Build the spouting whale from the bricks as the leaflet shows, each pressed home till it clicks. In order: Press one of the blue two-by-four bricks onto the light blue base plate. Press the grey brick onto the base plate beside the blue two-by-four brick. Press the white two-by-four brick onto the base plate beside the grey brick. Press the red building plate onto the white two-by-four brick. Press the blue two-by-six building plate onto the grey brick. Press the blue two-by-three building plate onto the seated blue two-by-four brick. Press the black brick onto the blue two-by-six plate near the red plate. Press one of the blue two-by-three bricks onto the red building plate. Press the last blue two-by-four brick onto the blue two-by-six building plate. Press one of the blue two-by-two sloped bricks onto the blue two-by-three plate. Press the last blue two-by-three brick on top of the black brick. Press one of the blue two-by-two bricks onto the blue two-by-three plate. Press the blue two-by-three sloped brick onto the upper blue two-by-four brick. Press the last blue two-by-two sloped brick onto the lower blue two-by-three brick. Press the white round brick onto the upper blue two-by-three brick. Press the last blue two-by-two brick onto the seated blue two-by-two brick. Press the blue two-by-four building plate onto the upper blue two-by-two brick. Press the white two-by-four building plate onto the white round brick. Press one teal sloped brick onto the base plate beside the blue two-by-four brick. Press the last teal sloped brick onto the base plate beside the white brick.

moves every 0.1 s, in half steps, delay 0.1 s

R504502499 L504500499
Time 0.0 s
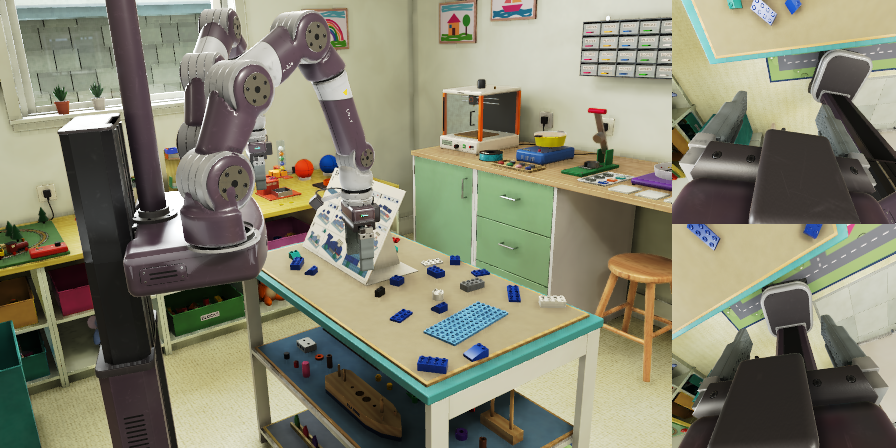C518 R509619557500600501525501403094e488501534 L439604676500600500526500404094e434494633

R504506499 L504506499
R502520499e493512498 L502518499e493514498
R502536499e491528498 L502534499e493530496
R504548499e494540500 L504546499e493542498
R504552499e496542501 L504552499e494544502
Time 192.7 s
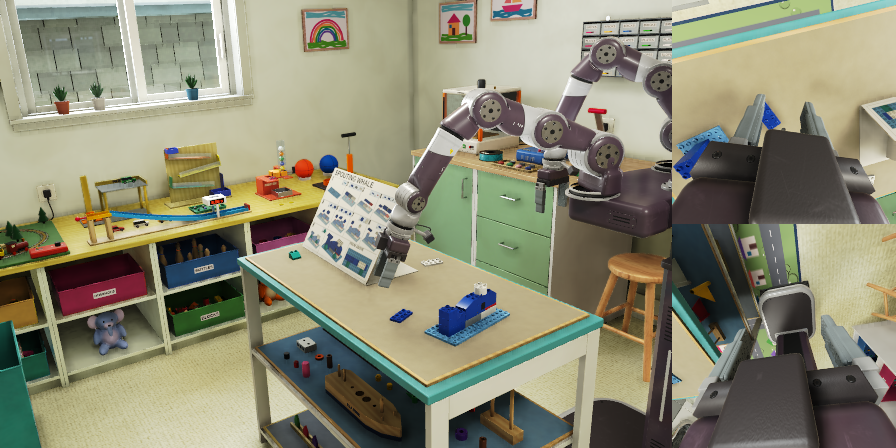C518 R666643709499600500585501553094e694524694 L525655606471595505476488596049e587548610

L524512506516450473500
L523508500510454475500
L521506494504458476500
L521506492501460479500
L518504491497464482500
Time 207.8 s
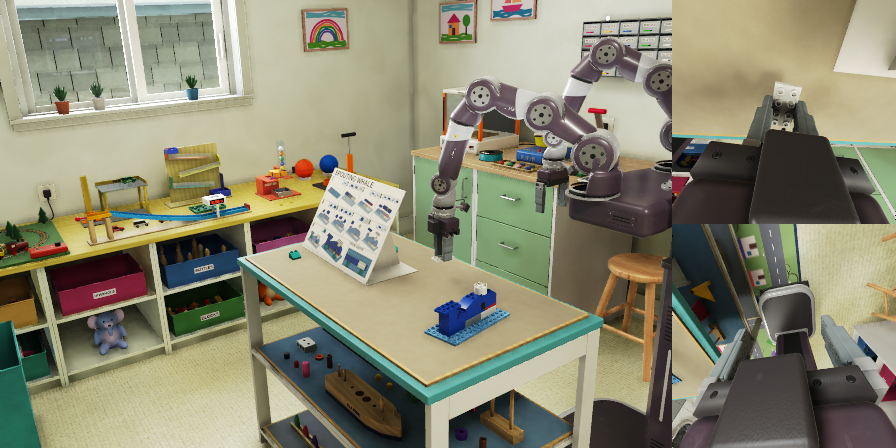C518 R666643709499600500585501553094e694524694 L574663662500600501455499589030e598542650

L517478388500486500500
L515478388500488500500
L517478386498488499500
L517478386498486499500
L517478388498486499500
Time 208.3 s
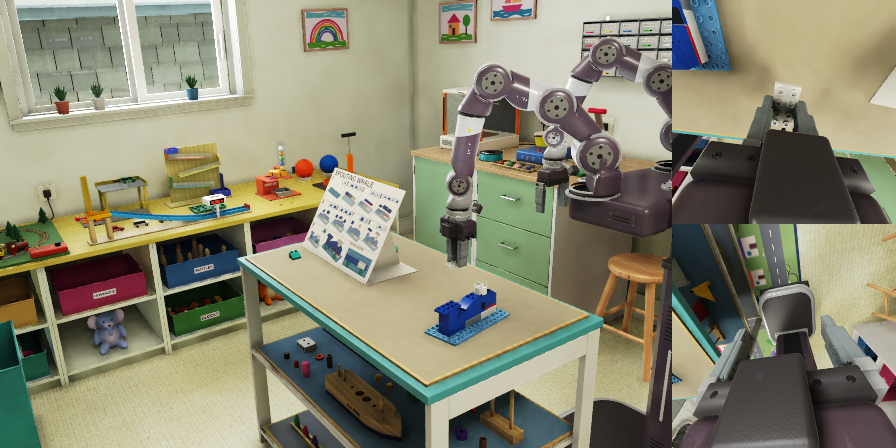C518 R666643709499600500585501553094e694524694 L580657632500600501445499583030e598532629

L517478388498486499500
L517478388498486499500
L517482388498488501500
L515490394498490501500
L510506421499492498500
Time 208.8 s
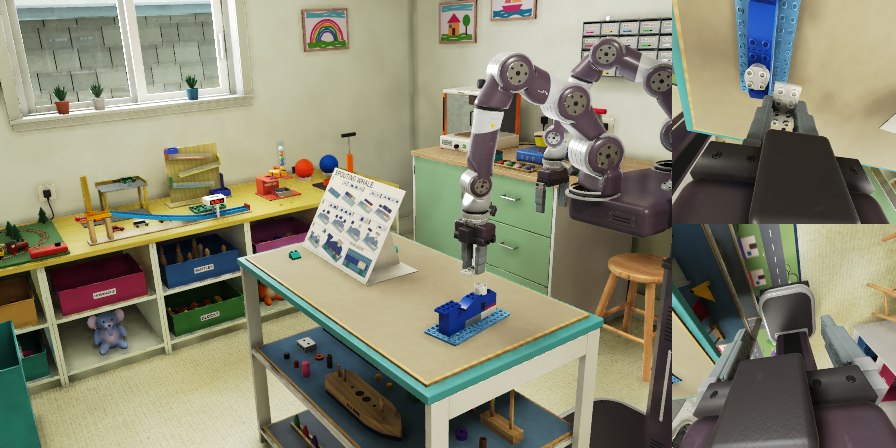C518 R666643709499600500585501553094e694524694 L585651604499600501436499576030e603527608

L505518451
L503516479
hold
hold
L498504499
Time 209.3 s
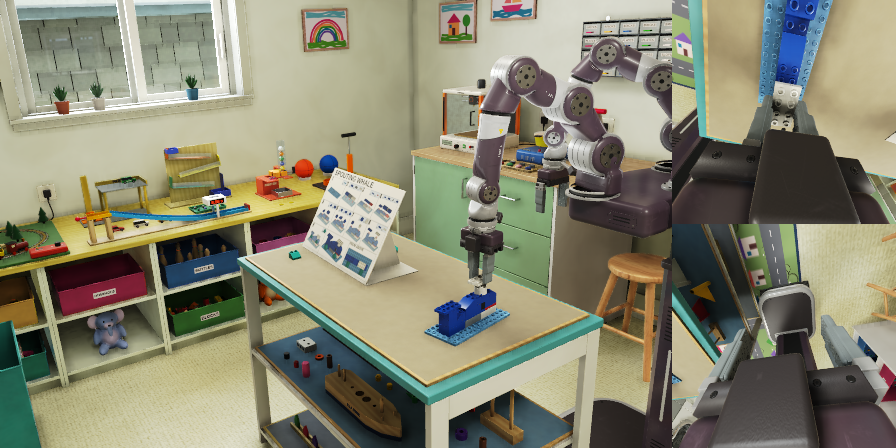C518 R666643709499600500585501553094e694524694 L586653598500600500434500575030e603529603

hold
L498506499
L499510498
L499514498
L498514499
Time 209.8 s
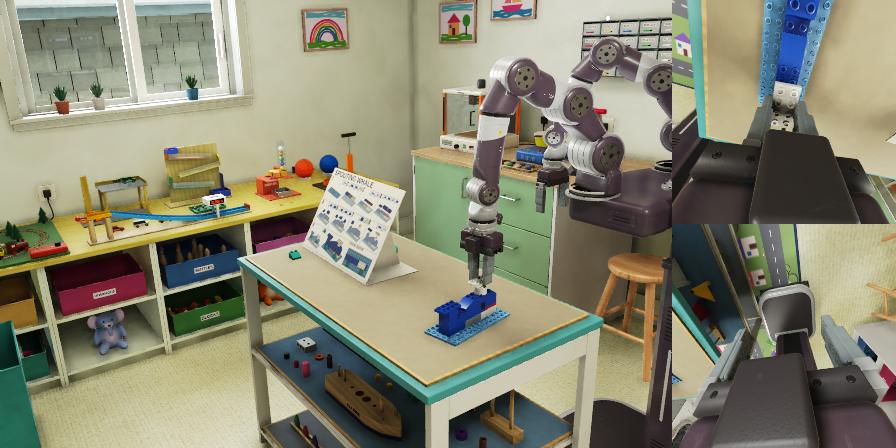C518 R666643709499600500585501553094e694524694 L586654598500600500434500575030e602530603

L498510499
hold
L499506498
L499508498
L499510498
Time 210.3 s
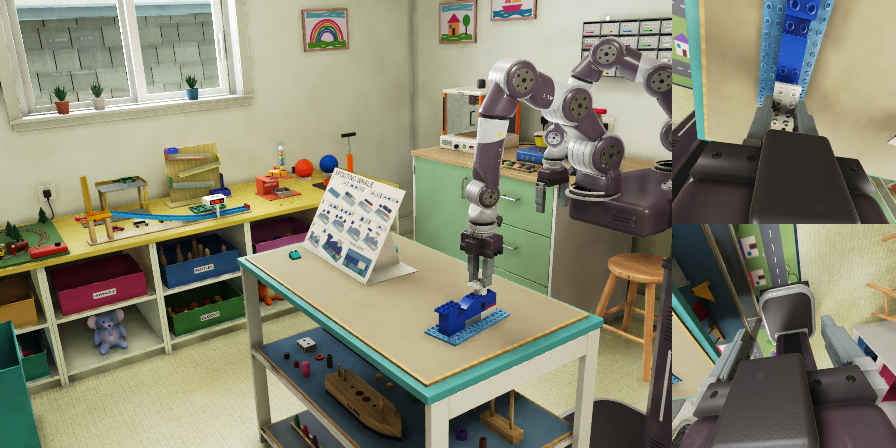C518 R666643709499600500585501553094e694524694 L586655598500600500434500575030e602531603

L499514498
L499520498
L499526498
L499528498
L499530498
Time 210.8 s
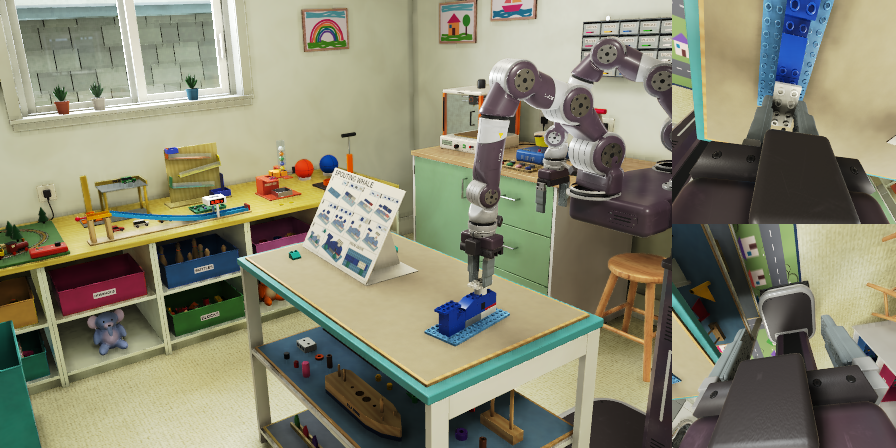C518 R666643709499600500585501553094e694524694 L586655598500600500434499575031e601531603

hold
hold
L499516498
L499506498
L499502498
L499498498
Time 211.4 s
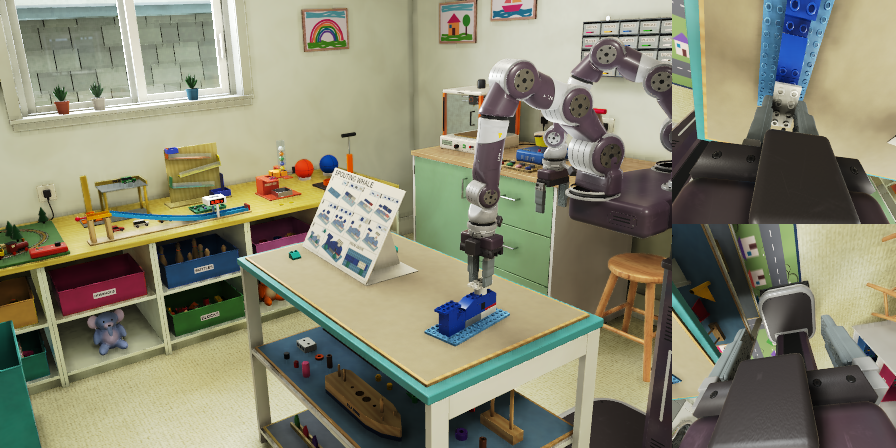C518 R665643709499600500585501553094e694524694 L586655598500600501434500575030e602531603

hold
hold
hold
L500504500
L501504502498500501500
L498506501
